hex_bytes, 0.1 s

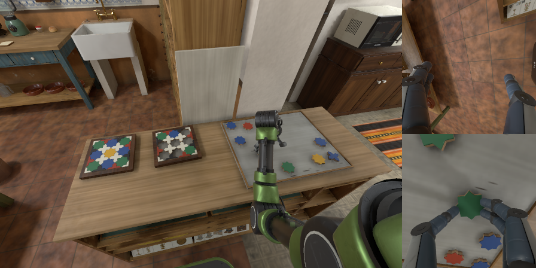R 308 659 510, -1 100 -1, -85 -1 -52, 37, tips 0 -27 144, 12 28 146, -12 27 146. L -509 849 -51, -44 90 4, 89 44 -9, 126, tips 0 75 145, 12 -74 147, -12 -74 146. Base. Head -12 47. Camera 1499, 0 73 68, 100 0 0

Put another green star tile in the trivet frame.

7D981E7B38008027F1D2C8007F380680080D80080080D7FF800800800800800800000800800800800800800800800800800800800800800
